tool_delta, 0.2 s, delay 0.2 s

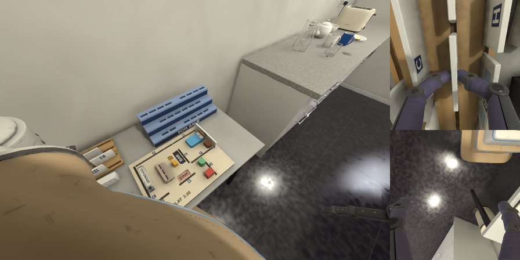R 393 385 14, 0 100 0, -88 0 48, 126, tips 0 -74 146, 0 74 147. L -559 605 236, 0 100 0, 63 0 -78, 1, tips 0 9 145, 0 -9 146. Base. Head 29 52. Camera 665, 0 79 62, 100 0 0

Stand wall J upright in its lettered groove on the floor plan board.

R500500500500500500500t500500500i500500500 L502501497500500500499t500475485i500537474 B500500500 E499500
